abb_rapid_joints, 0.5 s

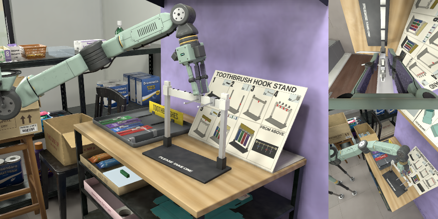R joints 7 115 84 40 71 96 -159, 803 -381 1100, 9 -29 -95, 96 28 0, 23. Torso joints 619. Base. Camera 221 -1261 1350, 44 85 -29, 89 -46 0
MoveAbsJ [7.0,114.6,83.9,40.3,71.3,95.5,-158.9], vmax, fine, tool0;
g_MoveTo 23.2;
Set_torso [618.7];
Set_base [0.0,0.0,0.0];

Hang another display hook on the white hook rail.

MoveAbsJ [3.9,117.0,81.7,40.3,70.8,96.8,-146.4], vmax, fine, tool0;
